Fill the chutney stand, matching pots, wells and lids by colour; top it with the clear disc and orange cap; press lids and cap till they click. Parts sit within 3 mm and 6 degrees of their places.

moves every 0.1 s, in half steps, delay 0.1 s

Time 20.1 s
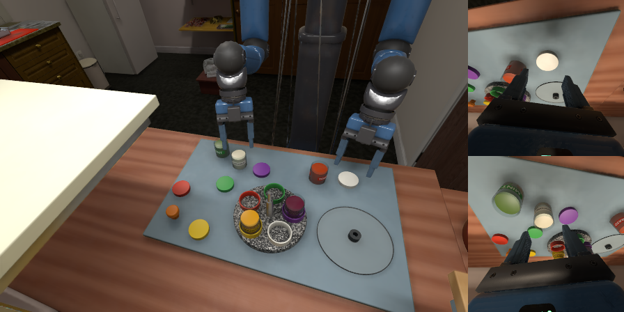C546 R495615371500594466600500500064e514586464 L568622349480594472581500441068e617586434

hold
hold
hold
hold
R499512499
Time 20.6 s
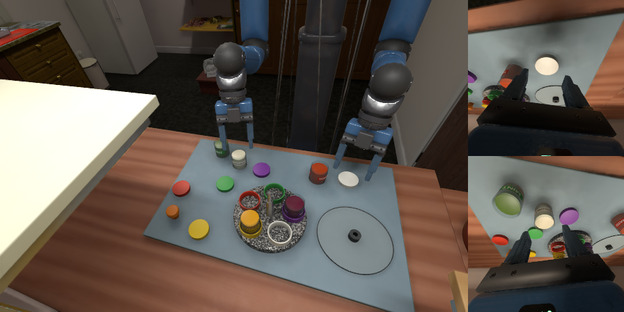C546 R495615371500594466600500500064e514586464 L568625349480594472581500441068e617586434

R499526499
R500534500
R499536501
R499528501
R500516500
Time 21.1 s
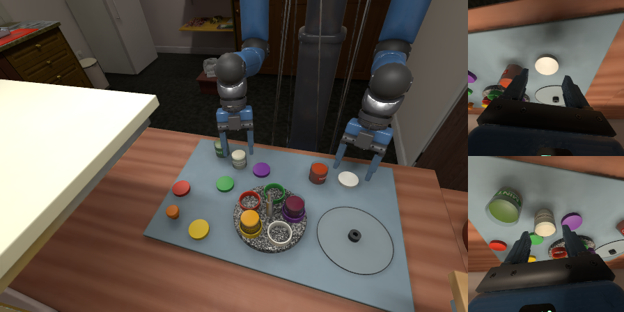C546 R494622371500594466600500500064e514586465 L568625349480594472581500441068e617586434

hold
R500502500
R500500500
hold
R500498500500498500474
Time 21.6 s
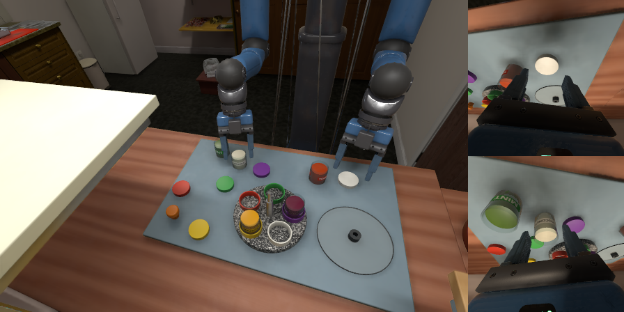C546 R494625371500594466600500500064e514586466 L568625349480594472581500441068e617586434

R500500500
hold
hold
hold
hold
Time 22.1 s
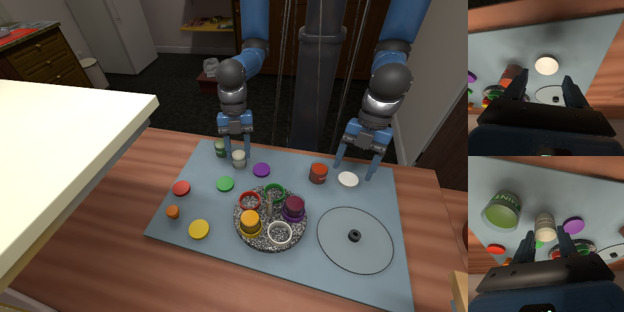C546 R494625371500594466600500501044e514586466 L568625349480594472581500441068e617586434

R500500500500500500493
R500500500500500500504
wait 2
R500494500
R500482500
R500468492500502500500
R497452468500506500500
R495438442500510500500
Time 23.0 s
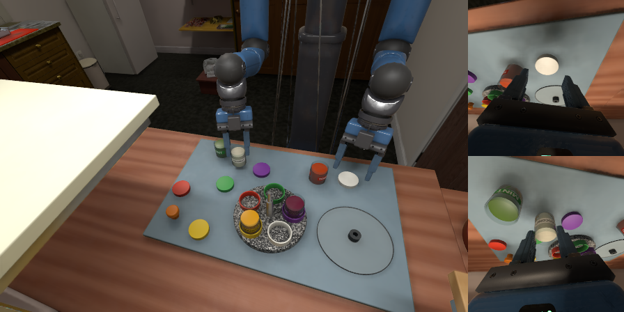C546 R494620369500594466600500500044e514586464 L568625349480594472581500441068e617586434

R496434424500514500500
R496436414500516500500
R501438412500516500500
R509442412499516499500
R522450409497516500500
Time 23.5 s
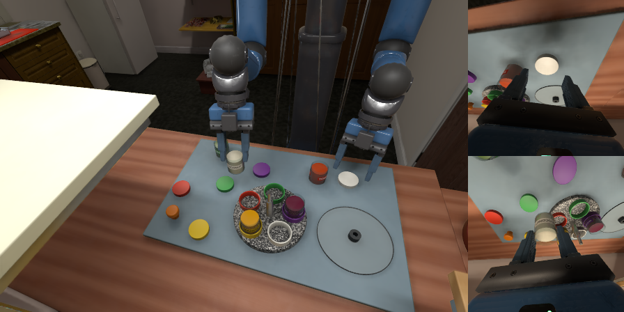C546 R494602346495594467599500486044e509582440 L568625349480594472581500441068e617586434

R534456410499516501500
R546466412500516500500
R556476416500518500500
R565488421497518500500
R567502428497516500500
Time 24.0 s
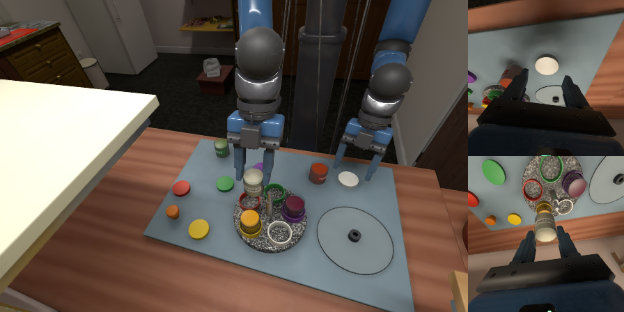C546 R506593322489594468595500469044e513570416 L568625349480594472581500441068e617586434

R554528446500512500500
R539554465500510500500
R520570483
R505574497
R497556503
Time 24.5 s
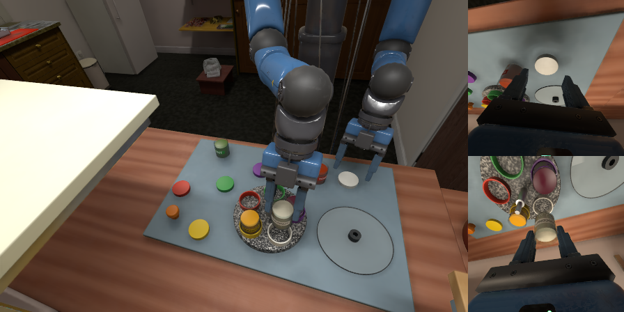C546 R517606310486594469592501461044e519563407 L568625349480594472581500441068e617586434

R497534503499500499500
R499516501
hold
hold
hold
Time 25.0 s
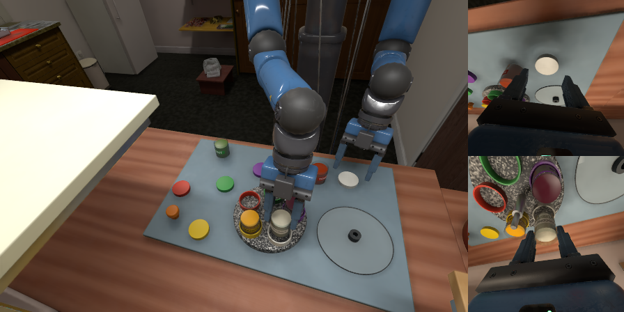C546 R517613311487594468592500461044e519564409 L568625349480594472581500441068e617586434

R499510501 L500510500
R499522501 L499522501
R499530501 L499530501
R499530501 L500532500
R500524500 L500524500
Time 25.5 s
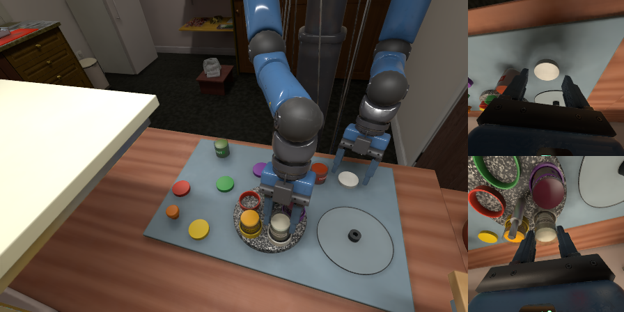C546 R516618311487594468592500461044e519565409 L568630349480594473581500441068e617586435

R501514501 L500514500
R501506501
L500502503
hold
L500500500
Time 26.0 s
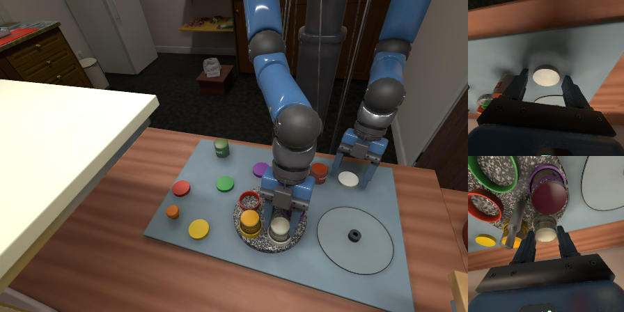C546 R516621311486594468592500461044e519565409 L568633350480594472581500441068e618586435

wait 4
L503500500
hold
hold
hold
R499500501500500500514 L500500500500500500472
hold
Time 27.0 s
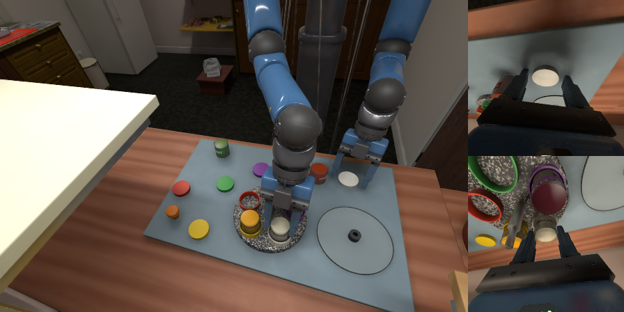C546 R516621311486594468592500461044e519565409 L568633349480594472581500441068e618586435

hold
L499500501
hold
R500496500 L500500500
R500484500
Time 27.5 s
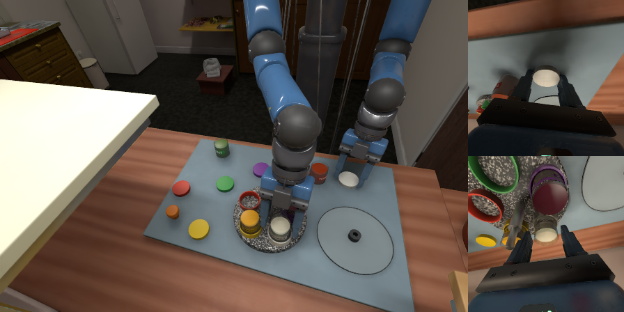C546 R516620311486594468592500461058e519565409 L568633349480594472581500441050e618586435

R500470500
R489450501 L500498500
R472436504501498499510 L500494500
R447446509501496499500 L500482500
R421468513500496500500 L496466499500498500500
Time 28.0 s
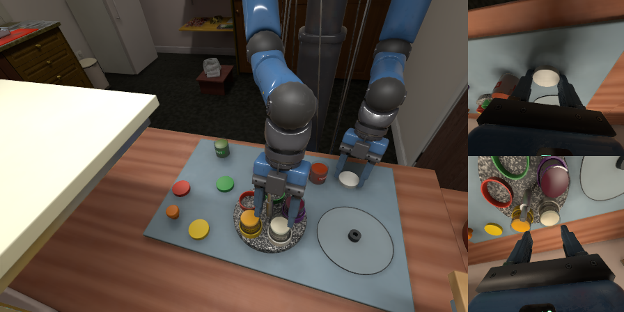C546 R512608311487594468592499462058e517565409 L568632349480594473581500441050e618586435

R406494515500494500500 L487442491500494500500
R402510514500494500500 L475422483500488500500
R400518513500494500500 L457422467500478500500
R402522514501494501500 L442434454500470500500
R406532515501494501500 L432452447500466500500
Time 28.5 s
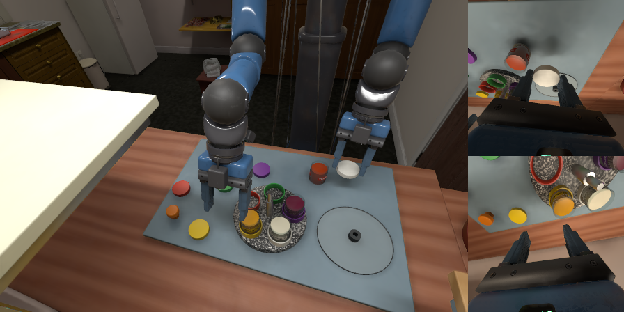C546 R485609316489594468594499467068e506567412 L561615344484594470588500453050e613586427

R413542514499496501500 L427470446500466500500
R438552509499496501500 L426484445500466500500
R465556506 L427492443500464500500
R486542504500500500500 L429496445499462501500
R497526500 L429500445499464501500
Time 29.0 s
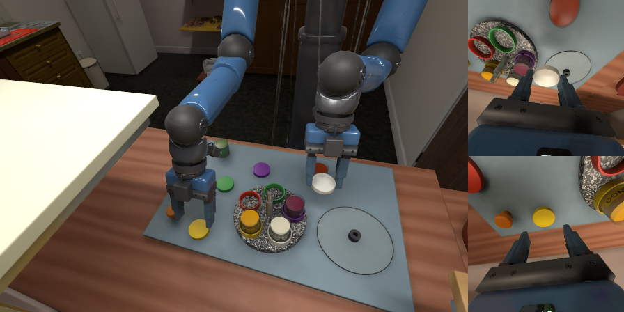C546 R468622318490594468596500471068e498567413 L540609328495594466599500485050e595579407

R500512500 L429502445499464501500
L429502447500464500500
L435504453500470500500
L447504461499474501500
L463506472500482503500
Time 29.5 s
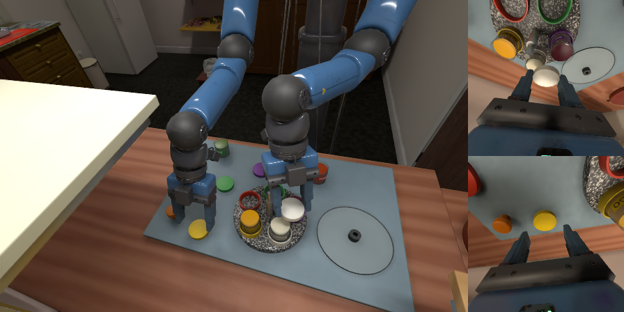C546 R468625318490594468595500470068e498566414 L521610314507594467598499518050e575564391

L479508484500490503500
L493506493
hold
L501498501500500500500
hold
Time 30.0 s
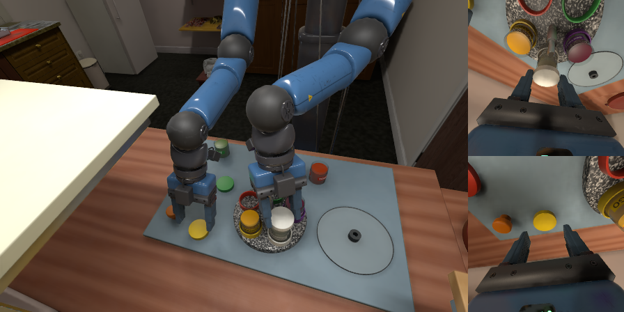C546 R468625318490594468595500470068e498566414 L517611311508594467597500525050e569556386

L500502500
L499510501
L499518501
L499524501
L501524501
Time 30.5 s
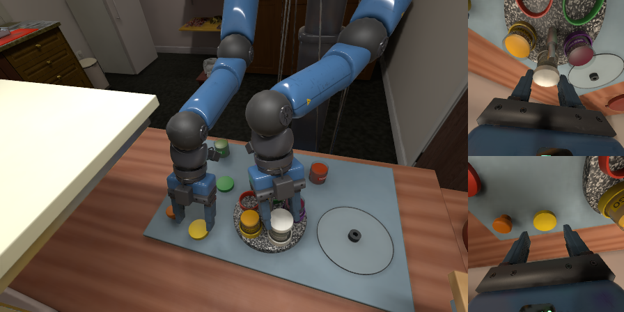C546 R468625318490594468595500470068e498566414 L517614311509594467597500525050e569556386

L501516501
L500510500500500500513
L500506500
hold
hold
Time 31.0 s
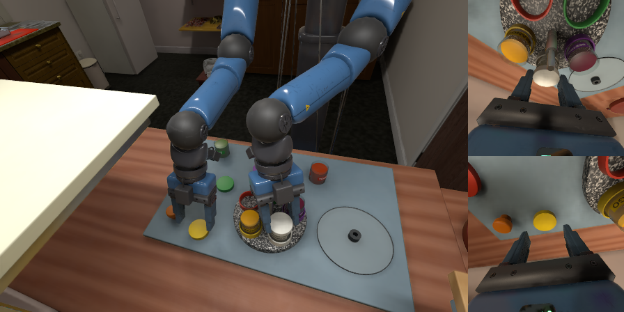C546 R468624318490594467595500470068e498566413 L517617311508594467597500525051e569556386

hold
hold
L500496500
L502482494
L503470487
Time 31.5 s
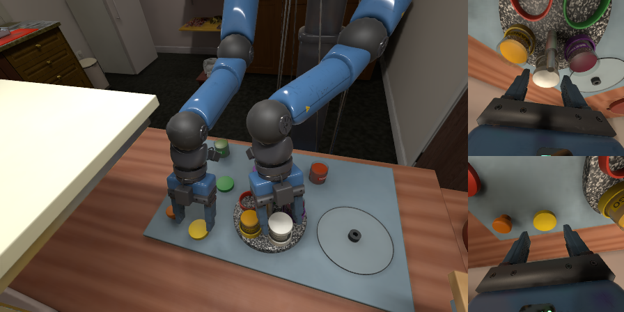C546 R468625318490594468595500470068e498566413 L517617311509594467597500525063e569556386

L502478489
hold
hold
L501500501500500500468
hold
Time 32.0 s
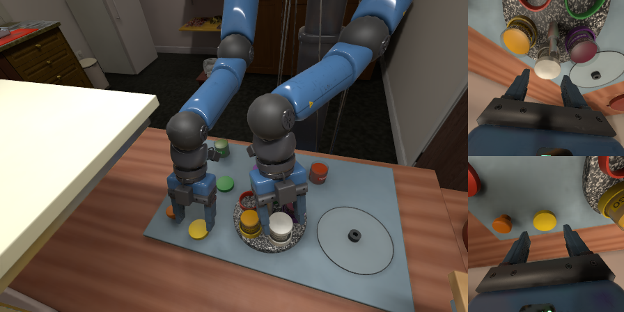C546 R468625318490594468595500470068e498566413 L517614309508594467597500525063e569555385

hold
hold
hold
hold
hold
L499508501
